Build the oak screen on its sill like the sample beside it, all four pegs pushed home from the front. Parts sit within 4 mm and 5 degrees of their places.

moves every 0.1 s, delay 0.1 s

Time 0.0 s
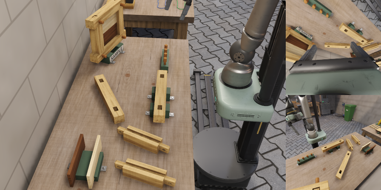C541 R533665590468593482553502415110e628602552

hold
B500504500
B500513500
B500525500
B500537500
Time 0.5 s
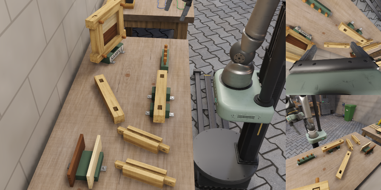C541 R532665587468593482553502415110e627602550

B500547500
B500555500
B500560500
B499562500
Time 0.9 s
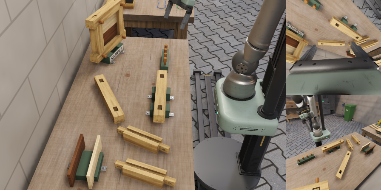C541 R530665565468593482553502415110e626602530

B499562500
B500559500
B500553500
B500546500
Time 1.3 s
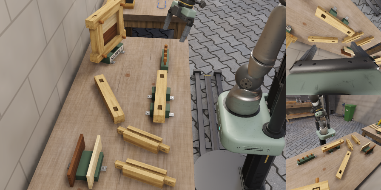C541 R528665535468593482553502415110e623602497

B500536500
B500525500
B500512500
hold
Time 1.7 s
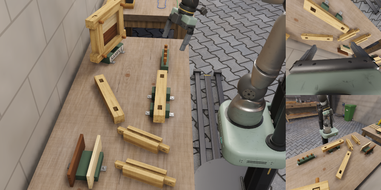C541 R527665523468593482553502415110e622602486

hold
hold
hold
R500501499500499500464
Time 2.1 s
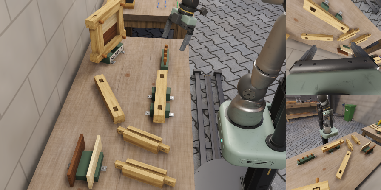C541 R527665524468593482553502415110e622602486

R497503496501497499500
R494506492502494498500
R490511486502489498500
R488515481503485497500
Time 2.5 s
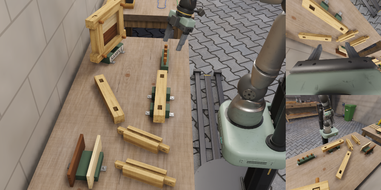C541 R524667520472594481562503421074e619602487

R486518478504483496500
R485518477505482496500
R486518476505482497500
R487518475504482497500
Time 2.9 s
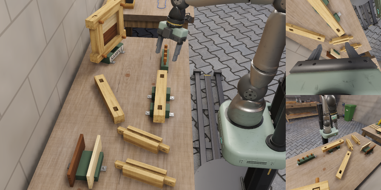C541 R518675510482597482580504441074e612601490

R487518475505482497500
R487518475505482497500
R488518474505482498500
R489518474505482498500
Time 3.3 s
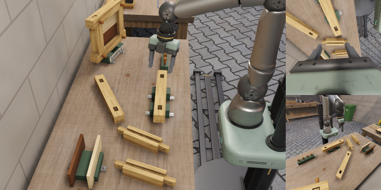C541 R513682500490598485593503462074e606601492

R490518473506483498500
R490518473506483499500
R490518472505482500500
R491518472505482500500
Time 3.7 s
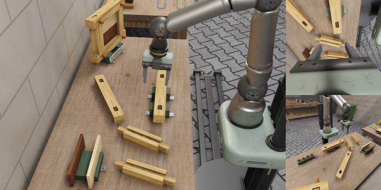C541 R509691488496600492599503489074e597601493

R492518471506482500500
R494518470506482500500
R495518469506482501500
R495517469506482501500
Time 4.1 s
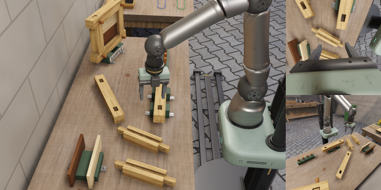C541 R505700473497600501598503521074e587603492

R496517469505482501500
R497518468505482502500
R498518468505482503500
R499518467505483503500
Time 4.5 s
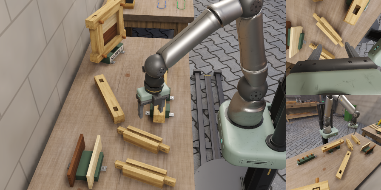C541 R504707461494600507590503544074e581605489

R500518467505483503500
R501517466505482503500
R502517467505482503500
R503517466504482504500
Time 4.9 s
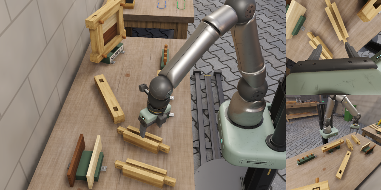C541 R504714446486598512574502567074e574607484

R504517465504482504500
R504517465504482504500
R505517466503483505500
R505517468503484505500
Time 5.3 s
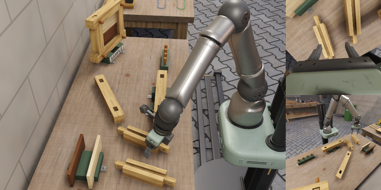C541 R506723429475596513550501587074e568611475

R503520474503487504500
R501522482502490502500e486510488
R499518491
R498513498500498501500
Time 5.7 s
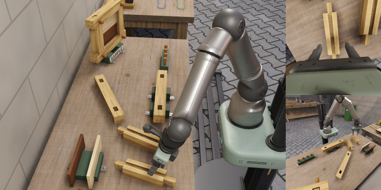C541 R507732420470595512536500593074e562616469

R499507500
hold
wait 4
R499500501
hold
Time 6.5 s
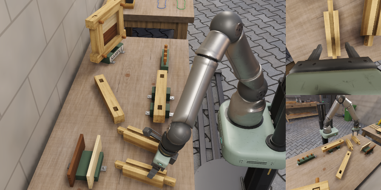C541 R507733420469594512536500593074e562616468

hold
hold
R499507500
R497514500
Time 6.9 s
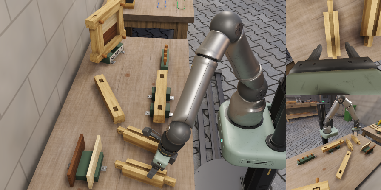C541 R506735420469594512536500593074e561617468

R495522501
R494525502
R495524502
R496519501
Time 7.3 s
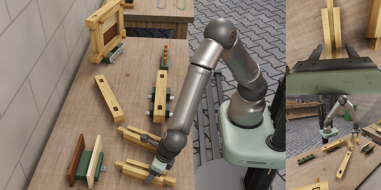C541 R504745421469594512536500593074e556622464

R497513501
R498509501
hold
R500501500
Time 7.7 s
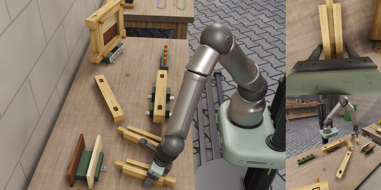C541 R503749421469594512536500593074e554624462

hold
R500500500500500500460
R500500500500500500460
R500500500500500500460
R500500500500500500460
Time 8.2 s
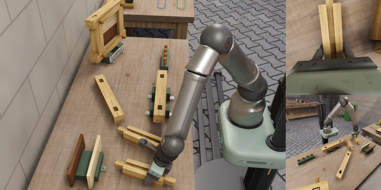C541 R503749421469594512536500593049e554624462

R500500500500500500490
R500500500500500500490
R500500500500500500490
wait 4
R500491500
R500481501
R501468506501499498500
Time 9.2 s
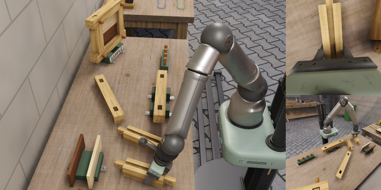C541 R503745421469594512536500593050e556622464

R502459512502496496500
R504462523505492492500
R506472534507490489500
R506479538508489488500
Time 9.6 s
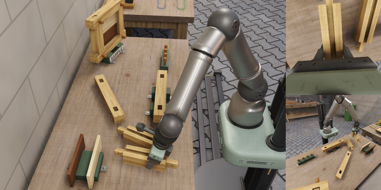C541 R505730431479596515525490596050e561615475

R507481539508488488500e505493524
R507483539508488488500
R507483540508489488500
R507483539508489488500
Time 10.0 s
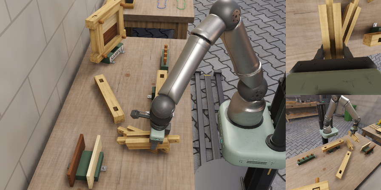C541 R507723446491597523507478597050e563612483

R506483539508488487500
R506483540508488487500
R506482540508489488500
R506483539508489488500
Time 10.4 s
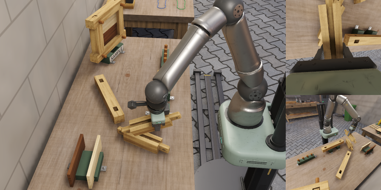C541 R511715466506593535482467592050e567610490

R506483539509488488500
R506483539509488488500
R506483539508489488500
R505483540508489488500
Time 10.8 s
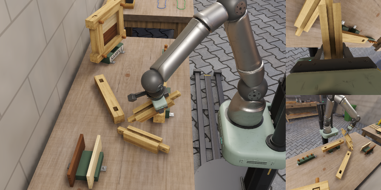C541 R513709481515587547461461584050e569609492

R505483539508488488500
R505484539508488488500
R505484539508488488500
R505484539508489488500
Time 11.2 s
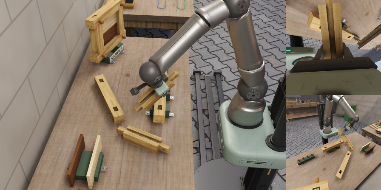C541 R515702498521577560440462570050e572608494

R505484539508489488500
R504484538508488488500
R504485538508488488500e507498507
R504485539508489488500
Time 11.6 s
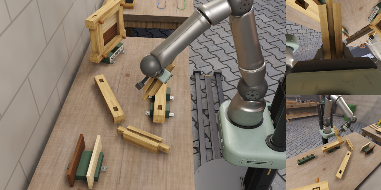C541 R517694518522564574420468551050e576606497

R504485539508489488500
R504486537508488488500
R504487538508488488500
R503487538507488488500
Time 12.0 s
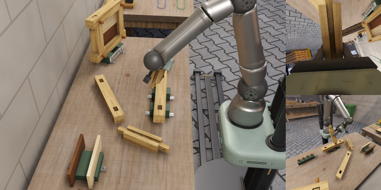C541 R519689533520552583409478535050e579606498

R503488538507488488500
R503490537508489489500
R502493534507489489500
R502502526506491491500
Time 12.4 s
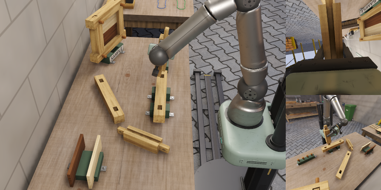C541 R520684552512538592401495515050e583604500

R502512519504494494500
R500515510502497497500
R500512503
R500506500
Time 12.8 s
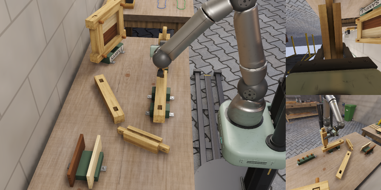C541 R520689557509533594400500509050e579606502

hold
hold
R500504499500499500500
R499508499
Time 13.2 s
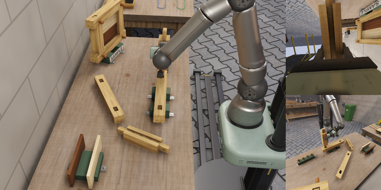C541 R520690557508534594400500509050e579606503

R499509499
R500509499
R501512499
R500516500
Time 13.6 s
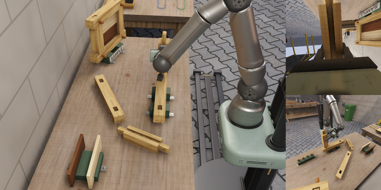C541 R520695557508533594400500508050e575607504

R500518500
R500517500
R500513500
R500508500
